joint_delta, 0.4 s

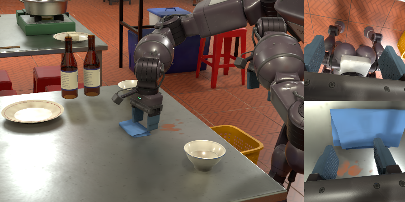R joints 99 57 -61 95 -113 87 -138, 763 -150 651, 1 -5 -100, 31 -95 5, 62. L joints 98 46 -51 144 78 -115 111, 491 64 801, 0 0 -100, 0 -100 0, 94. Torso joints 27. Camera 1310 1191 1273, -36 -86 -36, -93 38 3

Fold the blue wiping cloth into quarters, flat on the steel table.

R489489491480486480495500 L499501500499499501498500
